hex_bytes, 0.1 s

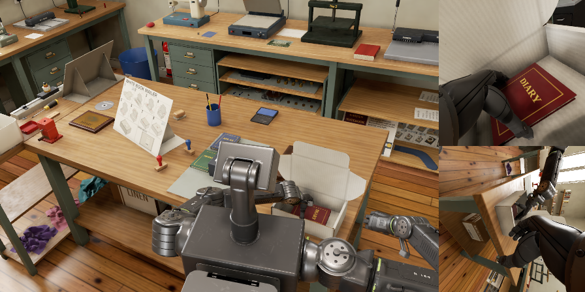R 463 1023 897, 36 76 54, -87 6 49, 44, tips 12 11 105, 17 68 105, 3 67 106, -10 68 102, -23 70 92. L 264 1141 1103, 17 98 -10, -49 0 -87, 81, tips 14 17 100, 17 -95 101, 4 -94 102, -11 -94 101, -23 -94 81. Base. Camera 1155, -4 58 81, 100 7 0

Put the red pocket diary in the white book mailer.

7C98017918008008007518008008008008008008008008008008008008008008008077FD7DC80080080000080080D7FD8008008008007F47F48007FD7F38007F37F3800800800
